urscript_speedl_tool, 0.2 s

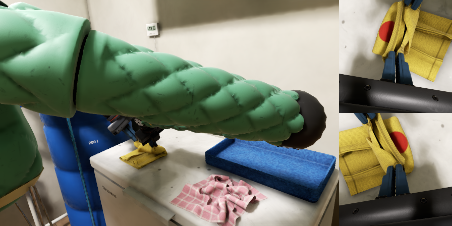R -114 428 912, -1 83 56, 77 -35 53, 4. L -200 424 982, 56 83 0, -52 35 -78, 4. Base. Camera 504, -3 31 95, 100 10 0

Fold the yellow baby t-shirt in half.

speedl(in_tool([-0.016, -0.069, 0.019, -0.15, -0.01, -0.05]), a=5) # right
rq_move(244) # right
speedl(in_tool([-0.023, 0.077, 0.016, 0.16, -0.01, 0.01]), a=5) # left
rq_move(243) # left
set_base([0.000, 0.000, 0.00])
